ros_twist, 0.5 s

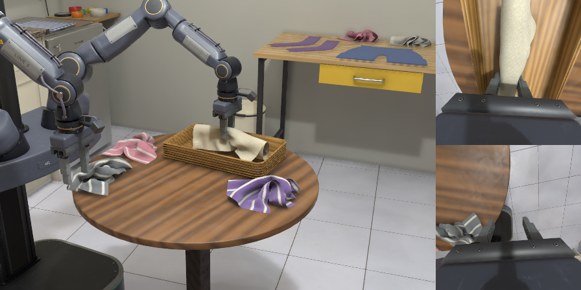R 399 -200 132, 0 0 -100, 5 -100 0, 62. L 556 358 70, 0 0 -100, -9 -100 0, 34. Camera 1275 -1134 731, -42 82 -39, 89 45 0

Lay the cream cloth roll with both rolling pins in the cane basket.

right_twist: {linear: {x: 0.000, y: 0.000, z: 0.000}, angular: {x: 0.00, y: 0.00, z: 0.00}}
right_gripper: {position: 0.062}
left_twist: {linear: {x: -0.001, y: 0.006, z: 0.054}, angular: {x: 0.01, y: 0.00, z: 0.08}}
left_gripper: {position: 0.024}
